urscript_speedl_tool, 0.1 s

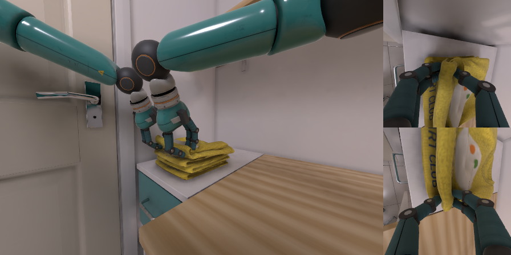R -17 87 368, 25 83 49, 61 -53 59, 19, tips 0 -19 146, 12 17 147, -12 17 147. L -116 88 485, 25 83 50, 61 -54 58, 19, tips 0 19 145, 12 -18 146, -12 -17 147. Base. Head 16 4. Camera 180, 0 7 100, 100 0 0

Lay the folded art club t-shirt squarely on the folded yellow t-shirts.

speedl(in_tool([0.000, 0.000, 0.000, 0.00, 0.00, 0.00]), a=5) # right
rq_move(210) # right
set_thumb([0.000, 0.000, 0.000]) # right
set_index([0.000, 0.011, 0.000]) # right
set_middle([0.000, 0.010, -0.007]) # right
speedl(in_tool([-0.001, -0.004, -0.003, 0.00, 0.00, 0.00]), a=5) # left
rq_move(208) # left
set_thumb([0.000, 0.017, 0.001]) # left
set_index([0.000, 0.000, 0.000]) # left
set_middle([0.000, -0.014, -0.002]) # left
set_base([0.000, 0.000, 0.00])
set_head([0.00, 0.00])
